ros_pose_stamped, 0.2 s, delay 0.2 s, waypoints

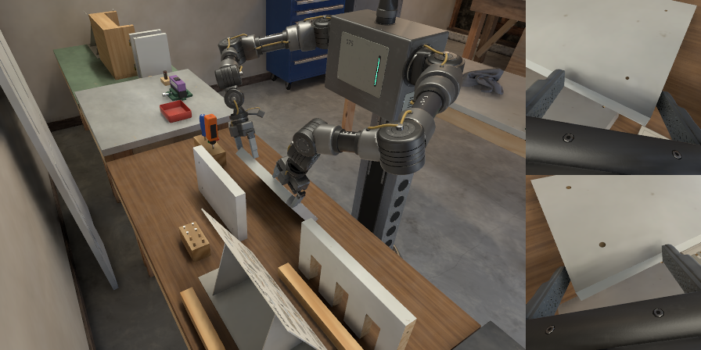R 490 -157 174, 0 43 -90, 1 90 43, 110. L 493 93 173, -1 -43 -90, 0 90 -43, 110. Base. Camera 1054 887 937, -42 -69 -59, -85 52 -1
right_pose: {position: {x: 0.4904, y: -0.1571, z: 0.1744}, orientation: {x: 0.004, y: 0.976, z: 0.218, w: 0.000}}
right_gripper: {position: 0.1100}
left_pose: {position: {x: 0.4931, y: 0.0932, z: 0.1733}, orientation: {x: 0.001, y: -0.976, z: 0.218, w: 0.003}}
left_gripper: {position: 0.1100}
base: {forward: 0.0000, left: 0.0000, turn_left: 0.000}

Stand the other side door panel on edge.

right_pose: {position: {x: 0.5110, y: -0.1451, z: 0.2193}, orientation: {x: 0.005, y: 0.970, z: 0.243, w: 0.004}}
left_pose: {position: {x: 0.5129, y: 0.0809, z: 0.2189}, orientation: {x: -0.003, y: -0.970, z: 0.242, w: -0.002}}
base: {forward: -0.0003, left: 0.0000, turn_left: 0.000}
